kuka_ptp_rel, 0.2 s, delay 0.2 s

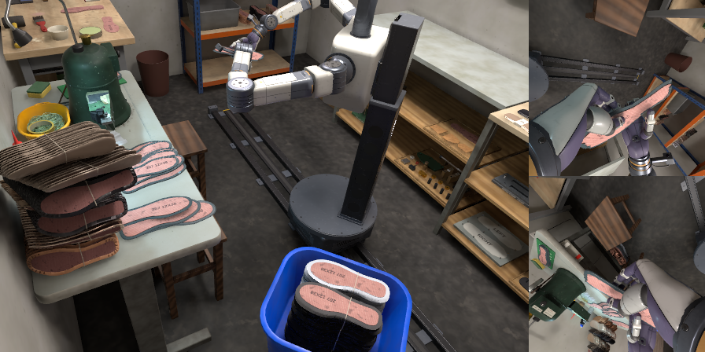R joints 110 38 -121 100 -56 18 -35, 623 -15 919, 37 93 0, 13 -5 -99, 18, tips 15 28 125, 20 63 127, 4 60 124, -13 60 122, -28 59 109. L joints 83 49 -84 116 -100 41 -4, 555 18 921, 37 -93 -3, -15 -9 98, 0, tips 16 -39 124, 21 -54 125, 4 -51 125, -12 -47 122, -28 -49 109. Torso joints 542. Base. Camera -275 1541 1706, 31 -69 -65, -89 -45 6

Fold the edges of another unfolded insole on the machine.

R: GRIP(46.8)
R: SET_middle({middle_x 0.0, middle_y 2.3, middle_z 0.4})
R: SET_ring({ring_x 1.0, ring_y 0.8, ring_z -0.7})
R: SET_little({little_x 0.8, little_y 3.1, little_z -0.7})
